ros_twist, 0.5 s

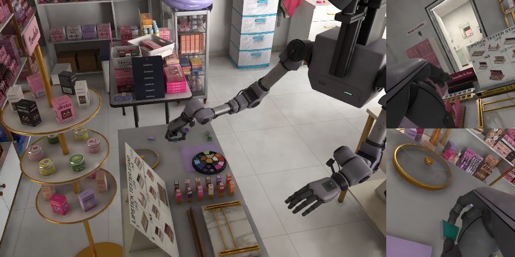R 521 -550 41, -2 4 -100, 70 -71 -4, 10, tips 15 28 108, 22 63 110, 5 44 66, -12 41 59, -27 38 54. L 570 188 222, 43 -34 -84, -86 13 -49, 96, tips 15 12 123, 26 -105 124, 5 -106 125, -16 -106 122, -40 -102 103. Base. Camera 1370 534 1102, -54 -61 -58, -75 66 0

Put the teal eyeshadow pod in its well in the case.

right_twist: {linear: {x: -0.019, y: 0.243, z: -0.005}, angular: {x: 0.10, y: 0.12, z: -0.73}}
right_gripper: {position: 0.000}
right_thumb: {thumb_x: 0.000, thumb_y: 0.000, thumb_z: 0.000}
right_index: {index_x: 0.000, index_y: 0.000, index_z: 0.000}
right_middle: {middle_x: 0.000, middle_y: 0.002, middle_z: -0.005}
right_ring: {ring_x: 0.000, ring_y: 0.000, ring_z: -0.003}
right_little: {little_x: 0.000, little_y: 0.002, little_z: -0.004}
left_twist: {linear: {x: 0.000, y: 0.000, z: 0.000}, angular: {x: 0.00, y: 0.00, z: 0.00}}
left_gripper: {position: 0.096}
left_thumb: {thumb_x: 0.000, thumb_y: 0.000, thumb_z: 0.000}
left_index: {index_x: 0.000, index_y: 0.000, index_z: 0.000}
left_middle: {middle_x: 0.000, middle_y: 0.000, middle_z: 0.000}
left_ring: {ring_x: 0.000, ring_y: 0.000, ring_z: 0.000}
left_little: {little_x: 0.000, little_y: 0.000, little_z: 0.000}
cmd_vel: {linear: {x: 0.000, y: 0.000}, angular: {z: 0.000}}
